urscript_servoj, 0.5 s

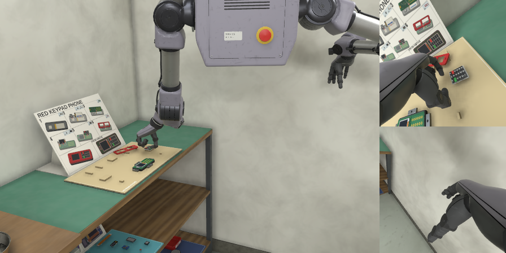R joints -13 72 124 45 -58 39, 457 -444 344, 0 0 -100, 100 0 0, 96, tips 15 -12 123, 26 105 124, 5 106 125, -16 106 122, -40 102 103. L joints 13 4 57 -36 -65 90, 478 408 32, 0 1 -100, -23 -97 -1, 20, tips 16 -22 108, 23 -71 110, 5 -44 74, -11 -40 66, -27 -38 59. Torso joints 675. Base. Camera -1131 97 648, 95 6 -30, 6 -100 -2
servoj([-0.2351, 1.2493, 2.1622, 0.7901, -1.0145, 0.6724]) # right
rq_move(0) # right
set_thumb([0.015, -0.012, 0.123]) # right
set_index([0.026, 0.105, 0.124]) # right
set_middle([0.005, 0.106, 0.125]) # right
set_ring([-0.016, 0.106, 0.122]) # right
set_little([-0.040, 0.102, 0.103]) # right
servoj([0.2269, 0.0696, 1.0028, -0.6265, -1.1403, 1.5751]) # left
rq_move(202) # left
set_thumb([0.016, -0.022, 0.108]) # left
set_index([0.023, -0.071, 0.110]) # left
set_middle([0.005, -0.044, 0.074]) # left
set_ring([-0.011, -0.040, 0.066]) # left
set_little([-0.027, -0.038, 0.059]) # left
set_torso([0.675])
set_base([0.000, 0.000, 0.0000])

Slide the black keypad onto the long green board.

servoj([-0.2378, 1.2540, 2.1621, 0.7924, -1.0104, 0.6752]) # right
servoj([0.3727, 0.0631, 0.7883, -0.6556, -1.0831, 1.6171]) # left
rq_move(201) # left
set_base([0.000, 0.000, 0.0002])
